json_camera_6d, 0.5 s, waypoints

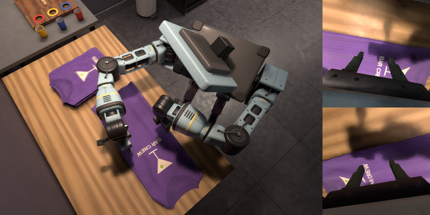R -178 177 1034, 0 44 90, -58 -73 36, 70. L 7 84 1079, -1 44 90, 54 76 -36, 69. Base. Camera 1114, 1 -43 -90
{"right": {"position": [-0.178, 0.177, 1.034], "rotation": [-0.815, 0.521, -0.253, -0.579, -0.733, 0.357], "gripper": 0.070}, "left": {"position": [0.007, 0.084, 1.079], "rotation": [0.840, -0.485, 0.244, 0.542, 0.759, -0.361], "gripper": 0.069}, "base": [0.000, 0.000, 0.000]}

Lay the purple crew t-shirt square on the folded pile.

{"right": {"position": [-0.177, 0.193, 1.067], "rotation": [-0.815, 0.521, -0.253, -0.579, -0.733, 0.357], "gripper": 0.070}, "left": {"position": [-0.006, 0.083, 1.119], "rotation": [0.809, -0.525, 0.263, 0.587, 0.732, -0.346], "gripper": 0.069}, "base": [0.000, 0.000, 0.000]}
